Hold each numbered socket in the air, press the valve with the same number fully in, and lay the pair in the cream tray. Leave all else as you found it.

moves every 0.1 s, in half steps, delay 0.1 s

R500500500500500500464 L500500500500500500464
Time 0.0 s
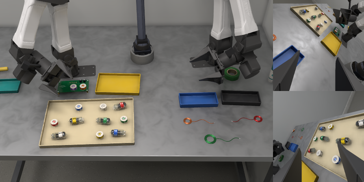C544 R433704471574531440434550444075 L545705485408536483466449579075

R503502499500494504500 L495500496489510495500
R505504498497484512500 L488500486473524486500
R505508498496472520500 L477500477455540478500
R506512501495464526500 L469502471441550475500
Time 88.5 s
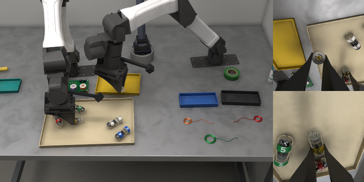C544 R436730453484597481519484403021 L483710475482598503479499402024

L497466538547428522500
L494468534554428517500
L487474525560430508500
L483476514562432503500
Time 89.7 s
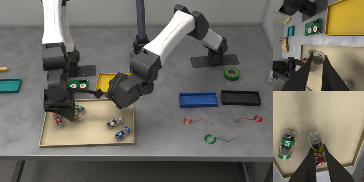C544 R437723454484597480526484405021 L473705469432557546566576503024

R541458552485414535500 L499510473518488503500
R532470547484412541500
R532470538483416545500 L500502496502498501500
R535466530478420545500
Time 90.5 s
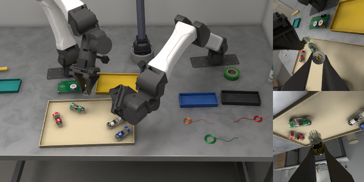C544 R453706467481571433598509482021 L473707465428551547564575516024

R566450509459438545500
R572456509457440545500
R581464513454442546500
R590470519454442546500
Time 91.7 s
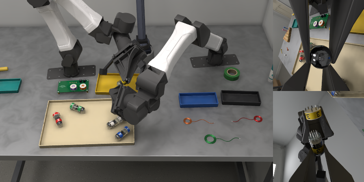C544 R486694468526512404558577526021 L473707465428551547564575516024

hold
hold
R494514493496508500500
R490524489489514500500
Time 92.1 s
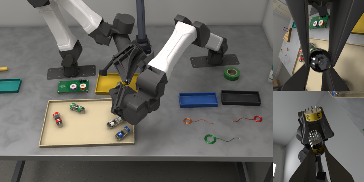C544 R485695467525511404559577524021 L473707465428551547564575516024

R486526492
R486516496496506500500
R490506498
R492506499498500499500
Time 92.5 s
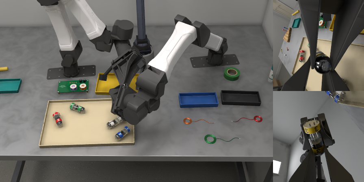C544 R483698466520507402560578518021 L473707465428551547564575516024

R487510501499500502500 L501490498
R483512499499504506500 L502486496502498501500
R481512498 L501484498
hold
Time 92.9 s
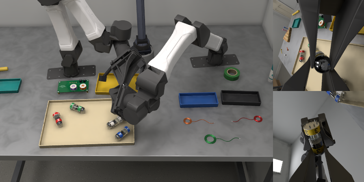C544 R483698466521506402561577518021 L473707465428551547564575517024

hold
R481514503
R480516506
R480516506
hold
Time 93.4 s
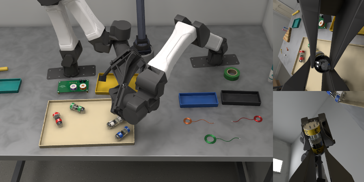C544 R483698467521506403561577518021 L472707465428551547564575517024

hold
R479516504
R478516506502506510500
hold
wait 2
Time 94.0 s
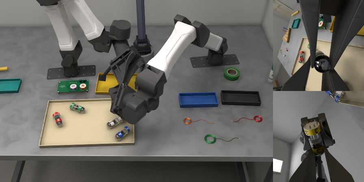C544 R483698467522506403561577519021 L472707465428551547565574517024

R466524498504518517500 L508474492503498503500
R451532496505526524500 L514462493507496505500
R433538499505530535500 L518446493508494508500
R414542502501532544500 L522432490509492510500
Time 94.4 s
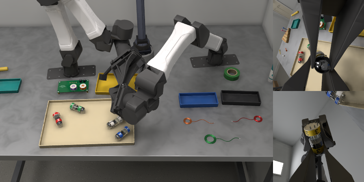C544 R483699467517509402562577518021 L473707466429551548565573518024

R407540503498532545500 L523428488
hold
L522428490
hold
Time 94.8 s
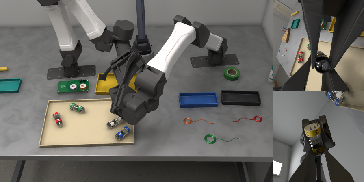C544 R483700467517509402562576518021 L473707466429551548565574518024

R403538502499532548500 L524426489510492511500
R387544504499538554500 L530414487514490513500
R368550504497544562500 L535398485516490513500
R347556506495548572500 L540386483517488516500
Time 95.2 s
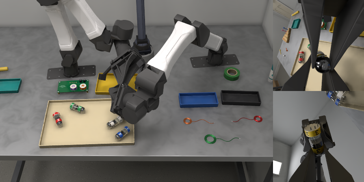C544 R482700467517511402560578519021 L473707466429551548565574518024

R327562506493554582500 L545370482520486519500
R309570509494558593500 L551362483522484520500
R292576512497564603500 L555354484526482520500
R289574513496566605500 L555350484
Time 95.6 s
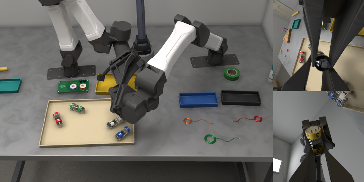C544 R483700467518509402563576519021 L473706465428551548565574518024

L555346484
R284572516
hold
R289568515495566611500 L555346484
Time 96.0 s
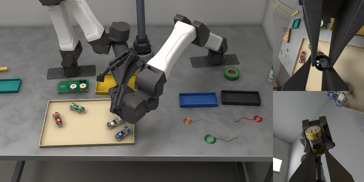C544 R483701467519510402564574520021 L473707465428551548564574517024

R307562512496560601500 L549360487524484519500
R329552507495554587500 L543376486521486516500
R355538503492548573500 L536392487518488514500
R383526499492542558500 L533410490515490511500
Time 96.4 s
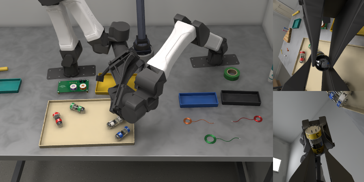C544 R481704467519512402559578521021 L472706465428551547564575517024

R411514499494534539500 L527432494514492508500
R437502499493528525500 L519450495511494505500
R461490499495520511500 L512468497507496503500
R487478499494514498500 L507486499504498500500
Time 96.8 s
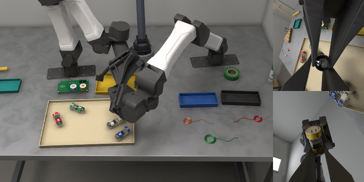C544 R480704467518512402556580520021 L472706465428551547564575517024

R511466500496506485500 L502506501502500496500
R529456499495498476500 L497524503500502496500
R533458499496494474500 L495530502501502494500
R532462501
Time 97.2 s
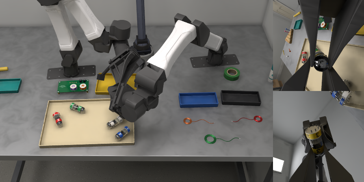C544 R480702467517510402557580518021 L471705466428551547563576514024

hold
hold
R519478502500498485500 L500524496502498494500
R508490501500502491500 L502516494502496494515
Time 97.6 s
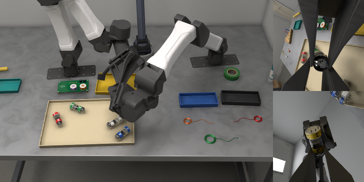C544 R480701467517509402559579517021 L472705466428551548564576515024

R506496502501502494500 L502516496
L502512496502498496500
hold
R506498502503498499500 L503508493
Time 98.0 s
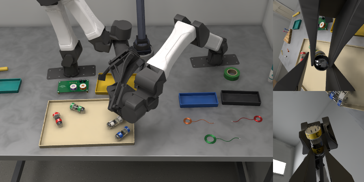C544 R480701467516508402560578516021 L472706466428551548564575516039

R508508512510494507500 L515504471495496491500
R506524520520488515500 L531498453488494486500
R500546509532484527500 L567490457475490478500
R494558493545482532500 L598486479465486470500
